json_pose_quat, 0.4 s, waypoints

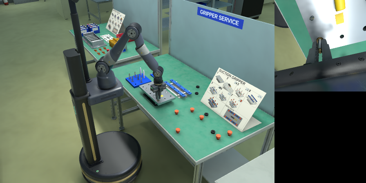R 365 -274 91, 0 0 -100, 100 1 0, 11. Base. Camera -440 -1590 1140, 36 76 -54, 89 -46 -5
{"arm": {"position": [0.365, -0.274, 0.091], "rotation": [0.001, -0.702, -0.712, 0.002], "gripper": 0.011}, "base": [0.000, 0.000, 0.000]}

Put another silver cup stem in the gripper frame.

{"arm": {"position": [0.364, -0.273, 0.091], "gripper": 0.028}}
